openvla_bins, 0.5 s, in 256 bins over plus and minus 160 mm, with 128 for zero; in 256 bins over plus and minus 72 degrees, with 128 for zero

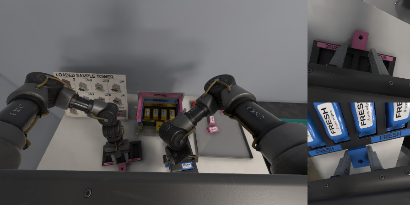R 85 303 643, -2 59 81, 12 81 -58, 36. L -170 304 668, 7 90 44, -99 12 -7, 50. Base. Head 1 56. Camera 772, 0 -56 -83

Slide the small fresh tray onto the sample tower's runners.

111 95 78 128 81 71 47 128 128 128 128 128 128 115 128 128 128 128 128
